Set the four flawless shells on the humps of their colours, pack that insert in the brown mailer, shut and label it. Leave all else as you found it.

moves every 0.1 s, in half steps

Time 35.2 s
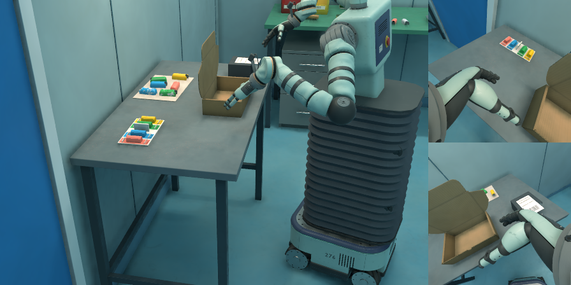C528 R562659780451555432444540573080t513490603i518589604m503590605e627614857 L520681683474561575569458559081t513510603i518411604m503411605e603666618

R502498502 L502496502
R504492499 L502490500e499486494
R504476499e506500501 L504478499500500502500e498460488
R504460499500500502500e510496500 L504462499e497440484
R506450501e514482497 L506450501e493430485
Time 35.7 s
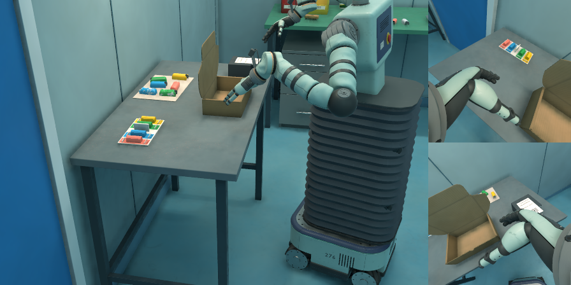C528 R562652779451555432444539573080t513490603i518589604m503590605e628613857 L520675683473561575569458559081t513510603i518411604m503411605e602658615

R506444501e516472497 L504442501e491426486
R502450502e513472495 L502448500e490434490
R500458502e511472496 L502456500e494444493
R500460502e511472496 L502458502e494446493
R500462502e509472496 L500460502e495448495
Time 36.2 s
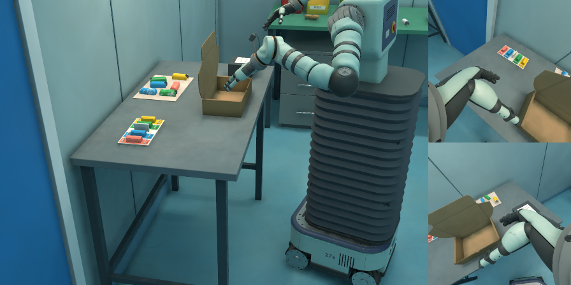C528 R562641779451555432444539573080t513490603i518589604m503590605e632605856 L520663683473561575569458559081t513510603i518411604m503411605e601640612

R502462502e509474496 L502462500e495450495
R502468502e507480496 L502466500e495456497
R502482502e505492497 L502480502e498468498
R502494502e504502499 L502492502500500498500
hold
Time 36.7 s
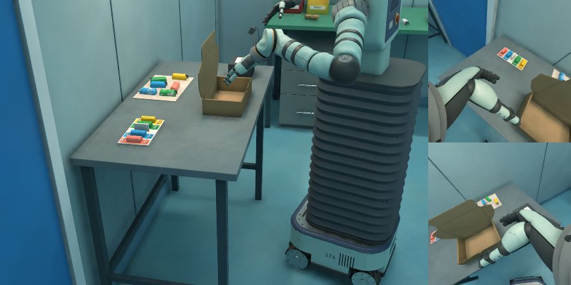C528 R562635780451555432444539573080t513490603i518589604m503590605e634600855 L520657683474561575569457559081t513510603i518411604m503411605e600630611

hold
R502496500500500500500 L502496502
hold
B500501500
B501506502
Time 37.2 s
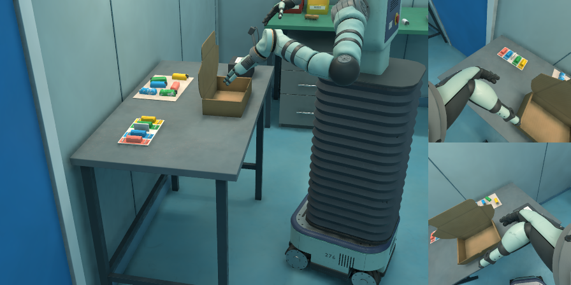C528 R562635779451555432444539573080t513490603i518589604m503590605e633601855 L520657683474561575569457559081t513510603i518411604m503411605e600630611

B502512504
R499496496 B503518506
B503525507
B504531509
B505536511
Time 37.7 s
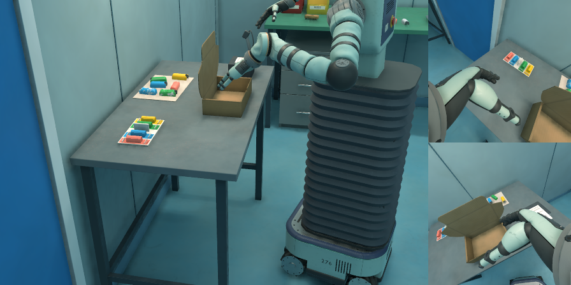C528 R553635766453555431442539571080t513490603i518589604m503590605e624601846 L514657669472561574567458561081t513510603i518411604m503411605e596630601

B506541513
B506546514
B507551515
B508555517
B508559518
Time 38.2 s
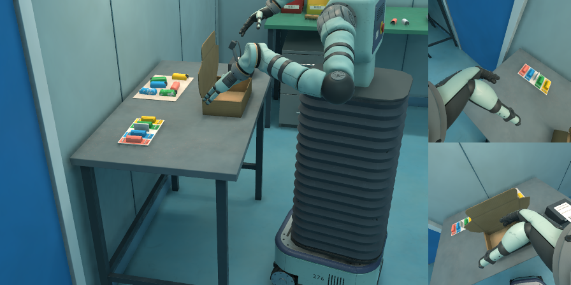C528 R534635738457555428437539567080t513490603i518589604m503590605e601601822 L501657638468561572563458565081t513510603i518411604m503411605e587630576

B508562519
B508565520
B509567521
B509569521
B509570521
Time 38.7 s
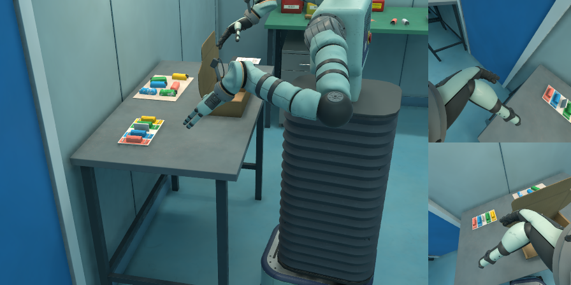C528 R512635698463555425432539562080t513490603i518589604m503590605e573601788 L487657595462561569558458569081t513510603i518411604m503411605e578630542

L502496500 B509571521
B509570522
B509570522
B509569521
B509567520
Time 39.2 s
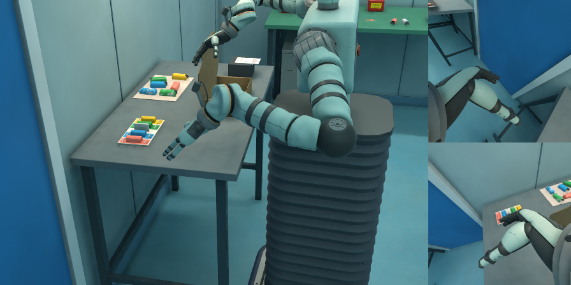C528 R494635658469555422428539557080t513490603i518589604m503590605e545601749 L477657554457561566553457574081t513510603i518411604m503411605e572630504

B509565520
B508562519
B507558518
B507555517
B507551515
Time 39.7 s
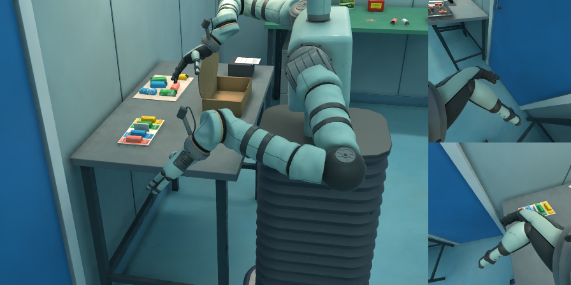C528 R479635616475555420424539551080t513490603i518589604m503590605e524601714 L470657511452561563547457577081t513510603i518411604m503411605e568630471

B507546514
B506541513
B505535511
B504530509
B503524507
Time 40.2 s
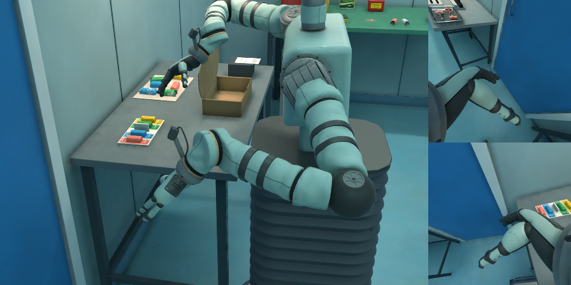C528 R471635592478555419421539548080t513490603i518589604m503590605e512601690 L467657486449561561543457579081t513510603i518411604m503411605e567630450

B502518505
B502512504
hold
hold
hold
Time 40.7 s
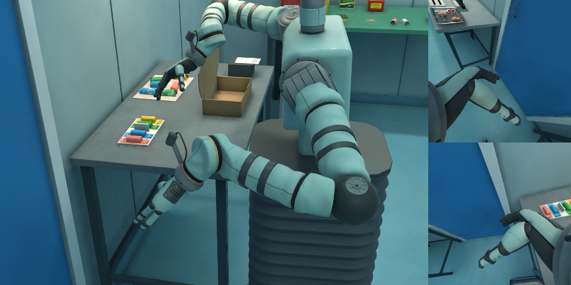C528 R470635587479555419421539547080t513490603i518589604m503590605e509601684 L467657482449561560543457580081t513510603i518411604m503411605e567630444

hold
hold
hold
hold
hold
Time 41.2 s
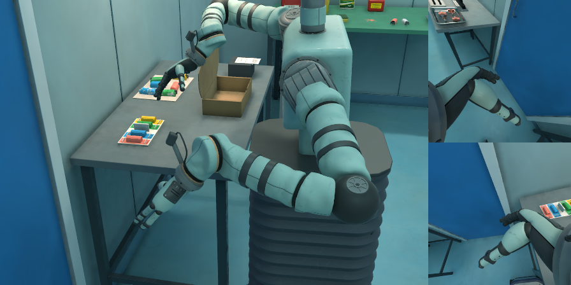C528 R470635587479555419421539547080t513490603i518589604m503590605e509601684 L467657482449561560542457580081t513510603i518411604m503411605e567630445

hold
hold
R503500503500502498500
R497512507498506490500
R491528514495512478500e503504503
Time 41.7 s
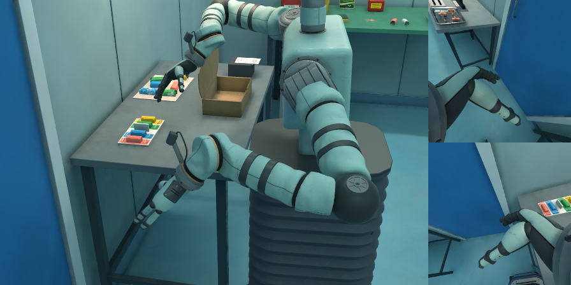C528 R470637588480555419425544549080t513490603i518589604m503590605e509601684 L467657482449561560543457580081t513510603i518411604m503411605e567630445

R487546525491522465500e502504502
R485562536486532452500e506508507
R485574544483542440500e506514507
R484580550479554431500e505512505
R485588556474566424500e505516505
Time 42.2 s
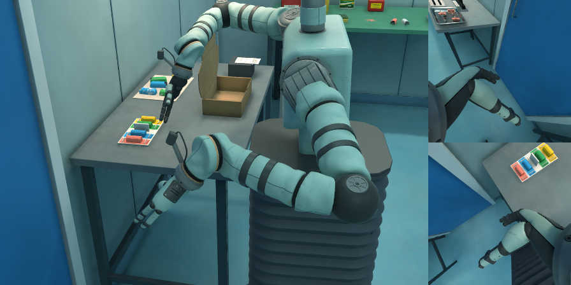C528 R464658599477553419484580557080t513490603i518589604m503590605e511604686 L467657482449561560543458580081t513510603i518411604m503411605e567630445

R485586563471578422500e508516509
R483582567469588421500e510518510
R479576574465598422500e510518510
R472570580463608424500e513518512
R465564587464614428500e512520510
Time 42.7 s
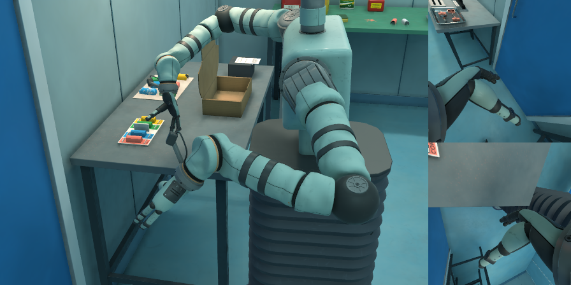C528 R457678617450555433571570506080t513490603i518589604m503590605e513610689 L467657482449561560543457580081t513510603i518411604m503411605e567630445

R460558599468614435500e514518509
R454552610470614443500e514518509
R453546616470612453500e512516510
R457540624473608461500e512514510
R461530625477598468500e512512508
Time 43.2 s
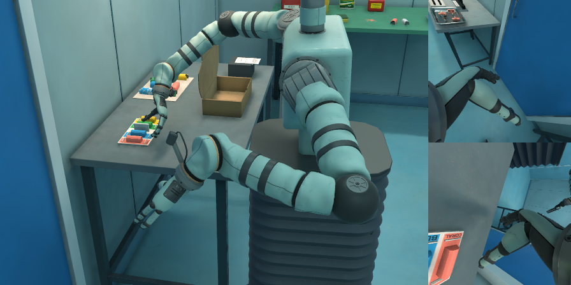C528 R442695653437576485541516410080t513490603i518589604m503590605e517615691 L467657482449561560543458580081t513510603i518411604m503411605e567630445

R468522619479588478500e512512508
R478516609483576485500e512510508
R485510591485560489500e509508504
R490504570491544494500e505506503
R497500542495528497500
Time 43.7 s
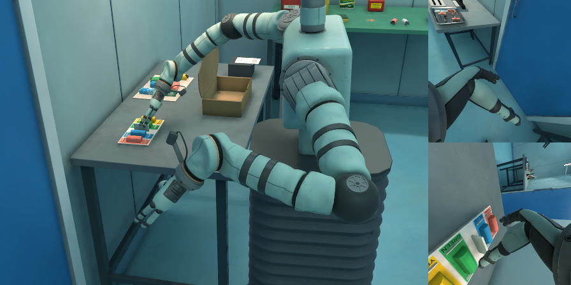C528 R437699680446584509484501401080t513490603i518589604m503590605e519617692 L467657482449561560543458580081t513510603i518411604m503411605e567630445

R500498518498514498500
hold
R500496500
hold
hold
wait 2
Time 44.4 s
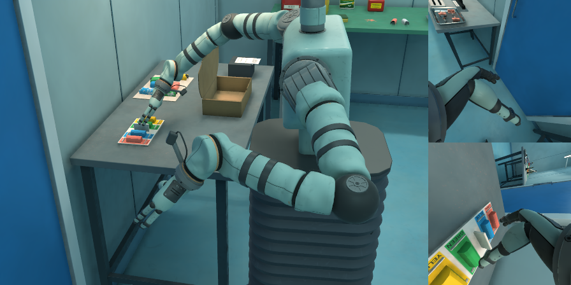C528 R437699681447584511480500402080t513490603i518589604m503590605e520617693 L467657482449561560543458580081t513510603i518411604m503411605e567630445

R504494499
hold
hold
hold
Rt500505501i500495501m500494500
Rt500511501i500489501m500489500
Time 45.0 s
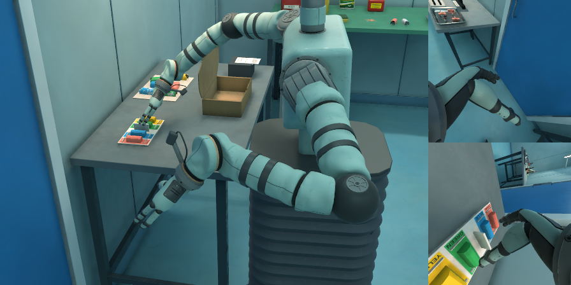C528 R437699681447584511481500402080t513493604i518585605m503586605e520617693 L467657482449561560543458580081t513510603i518411604m503411605e567630445

Rt500511501i500488501m500488500
Rt500512500i500489500m500488500
Rt500511500i500489500m500488500
Rt500512500i500489500m500488500
Rt500512500i500489500m500488500
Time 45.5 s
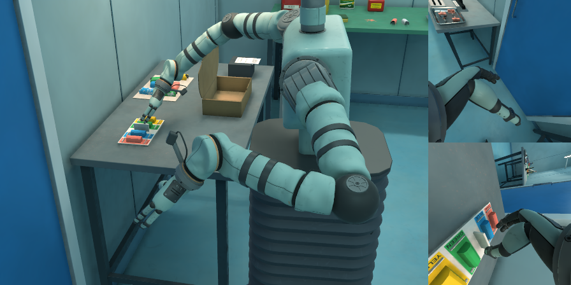C528 R437699681447584511481500402043t513511605i518567606m503567605e520617693 L467657482449561560543458580081t513510603i518411604m503411605e567630445

Rt500511500i500488500m500488500
Rt500509500i500494500m500495500
Rt500503500i500495500m500495500
Rt500503500
Rt500503499i500496499m500497499
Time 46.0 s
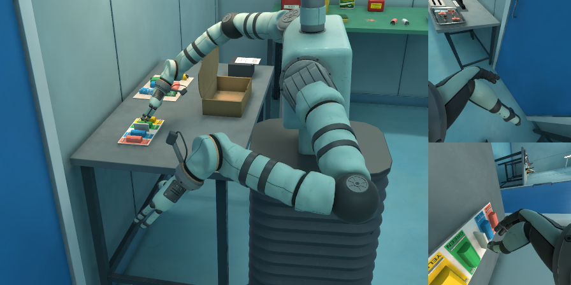C528 R437699681447584511481500402024t513520605i518557606m504557605e520617693 L467657482449561560543458580081t513510603i518411604m503411605e567630445

R494508501t500502500i500499500m500499500
R480530504
R472540504i500501500
R476534503500500502500
R486520503
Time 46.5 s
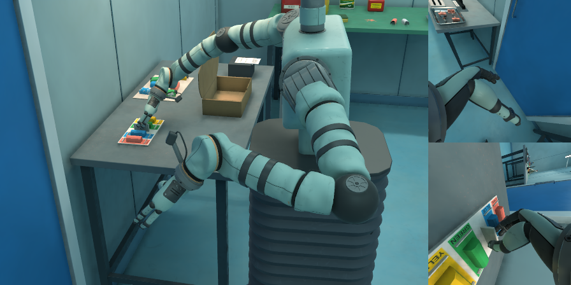C528 R431707682447584510481500402022t513522605i518556605m504556605e515627685 L467657482449561560543458580081t513510603i518411604m503411605e567630445

R496506501
hold
hold
Rt500506500i500495500m500495500
hold
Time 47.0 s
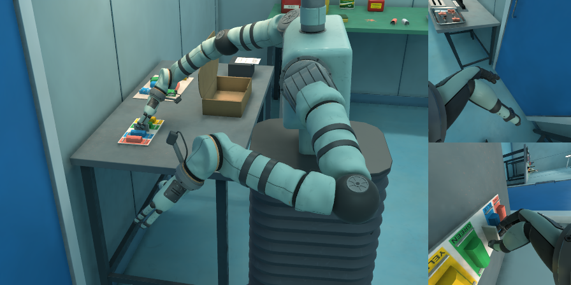C528 R431708682446584511481500402020t513523605i518555605m504555606e514629683 L467657482448561560543458580081t513510603i518411604m503411605e567630445

R502498500t500506500i500495500m500494500
Rt500506500i500495500m500494500
Rt500505500i500495500m500494500
Rt500506500i500495500m500494500
Rt500506500i500494500m500494500
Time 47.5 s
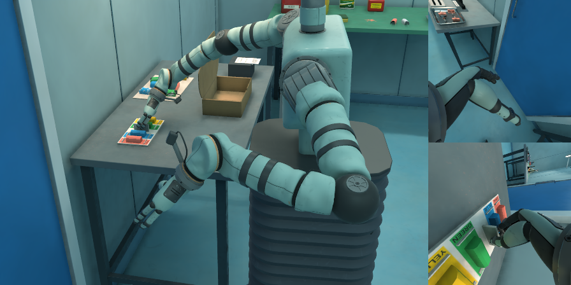C528 R431708682446584511481500402003t513531605i518547606m503547606e514629683 L467657482449561560543458580081t513510603i518411604m503411605e567630445

Rt500501499i500494500m500499499
Rt500506498i500497499m500497498
Rt501511496i499496498m500496498
Rt502515495i499495497m500496498
Ri499494497
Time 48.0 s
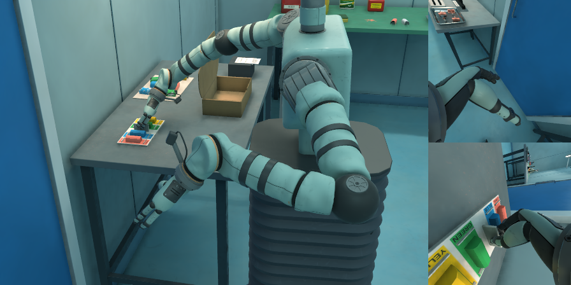C528 R431708682446584511481500402001t513532605i517546606m503546606e514629683 L467657482449561560543458580081t513510603i518411604m503411605e567630445

R502484500t501513495
R502458502i500493497m501495498
R504430501t501512496
R510408498
R514396497
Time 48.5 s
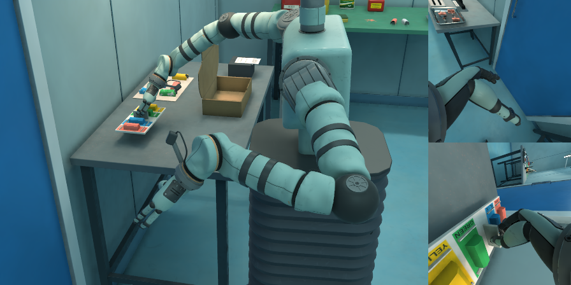C528 R432692682446583511481501402001t513532605i518546605m504546606e517616691 L467657482449561560543458580081t513510603i518411604m503411605e567630445

R518392496
R522392495
R523394495
R525394495
R525392495e534422507
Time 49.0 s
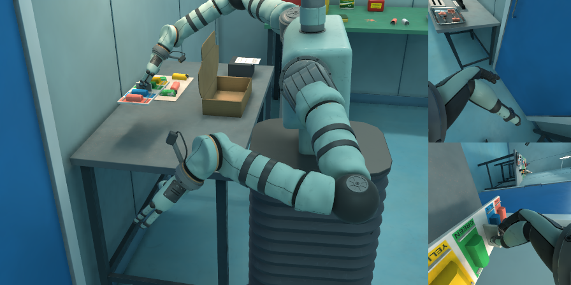C528 R438663681446583511480500402001t513532605i518546605m504546606e527593698 L467657482449561560543458580081t513510603i518411604m503411605e567630445

R523392495e533428503
R523394495e537438502
R523394495e537444500
R523398495e536450498
R522410495e532460497
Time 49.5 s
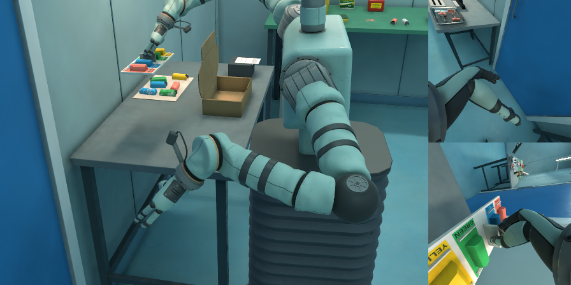C528 R444635679446583511481500402001t513532605i518546605m504546606e538575699 L467657482449561560543458580081t513510603i518411604m503411605e567630445

R516432497
R510458498
R504480499
hold
hold
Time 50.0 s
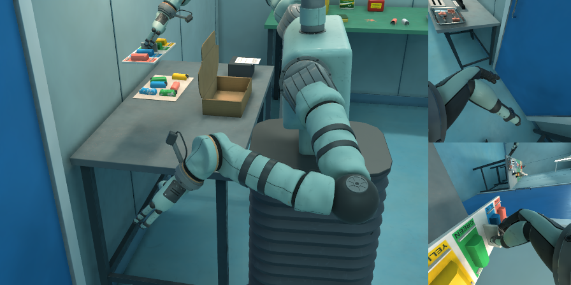C528 R446628679446584511481500402001t513532605i518546605m504546606e541572699 L467657482449561560543458580081t513510603i518411604m503411605e567630445

hold
B499499501
B497495505
B493488511
B490482517
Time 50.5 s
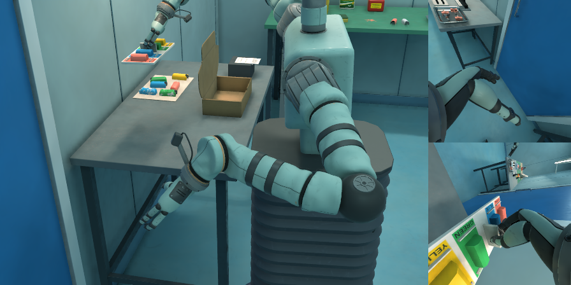C528 R445628678446584510482501402001t513532605i518546605m504546606e541571701 L470658482448561559541457580081t513510603i518411604m503411605e571630447

R508498509498500500500 B487476522
R508498509 B483471527
B480466532
B478461537
B476456541
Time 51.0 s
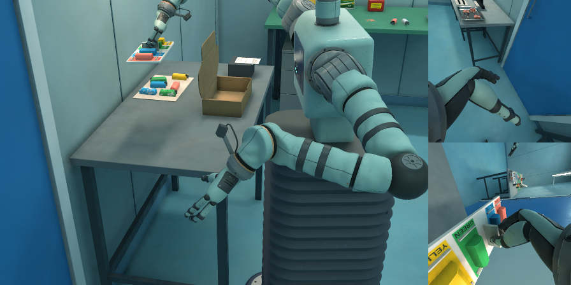C528 R447628680446584503494500400001t513532605i518546605m504546606e539572713 L493657488441561553532457585081t513510603i518411604m503411605e597630464

B474451545
B472448548
B471445551
B470442554
B468439556
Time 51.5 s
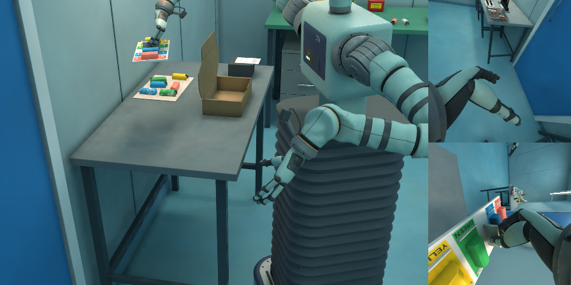C528 R447628683446584492515500401001t513532605i518546605m504546606e531572732 L533657505431561539513457590081t513510603i518411604m503411605e636630499

B467438556
B467438557
B468438557
B468438557
B468440556
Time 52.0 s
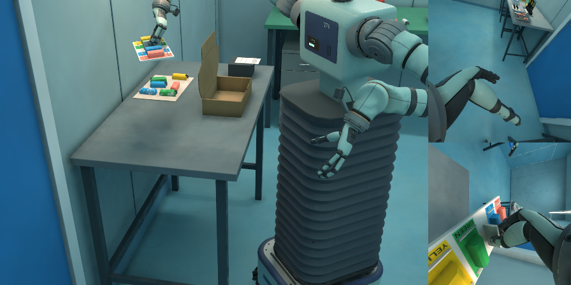C528 R447628687449584480536500407001t513532605i518546605m504546606e518572753 L570657532424561523493458590081t513510603i518411604m503411605e672630549

R498498500 B469442555
B470444552
B471446549
B473450546
B475454543
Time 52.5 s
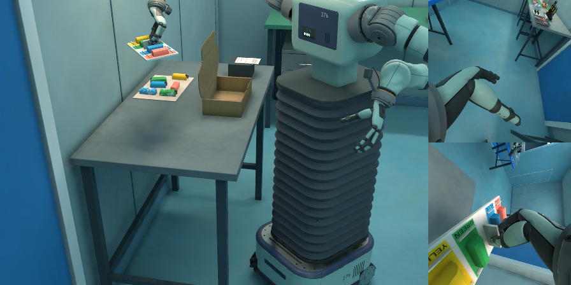C528 R446628690454584470554500416001t513532605i518546605m504546606e503572768 L597657562421561508476458587081t513510603i518411604m503411605e694630599

B477458539
B480463534
B483468530
B486474525
B488480519
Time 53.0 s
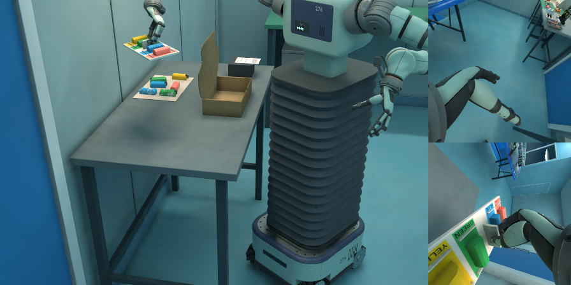C528 R445628691458584465563500423001t513532605i518546605m504546606e491572776 L610657582421561498466458584081t513510603i518411604m503411605e702630633

B491486513
B495492508
hold
hold
hold
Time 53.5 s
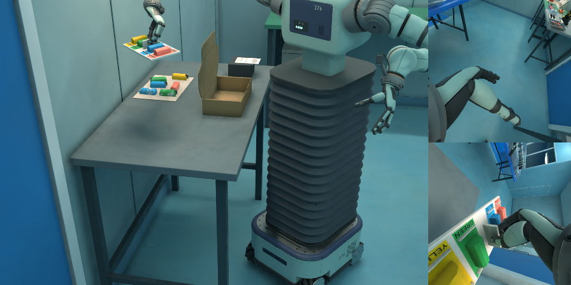C528 R445628691459584465565500424001t513532605i518546605m504546606e489572778 L612657585421561497464458583081t513510603i518411604m503411605e704630640

hold
hold
hold
hold
hold
